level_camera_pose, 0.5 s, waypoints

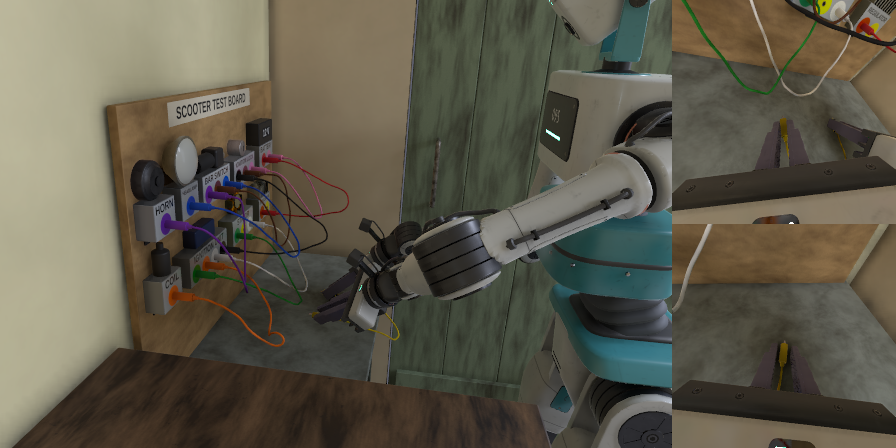R 8 563 1123, -65 68 32, 44 0 90, 25. L -11 532 948, -60 59 54, 29 -46 84, 12. Base. Camera 1320, 1 33 95, 100 -3 0
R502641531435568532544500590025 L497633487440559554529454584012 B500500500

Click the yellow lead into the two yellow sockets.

R502641531434568532544500590000 L497633487440560554529454584000
